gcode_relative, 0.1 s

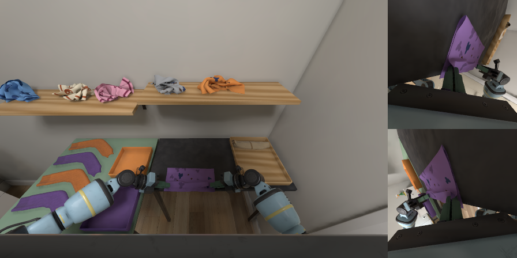R 410 -99 18, 14 78 -61, -13 -60 -79, 2. L 408 138 18, 15 -77 -62, 11 -61 78, 2. Base. Head 0 42. Camera 109 0 680, 74 0 -67, 0 -100 0

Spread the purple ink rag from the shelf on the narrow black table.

T1 G91 G1 X-1.7 Y0.3 Z-0.4 A0.0 B0.0 C0.0 S3.4
T2 G91 G1 X-2.3 Y0.0 Z0.0 A0.0 B0.0 C0.0 S3.4
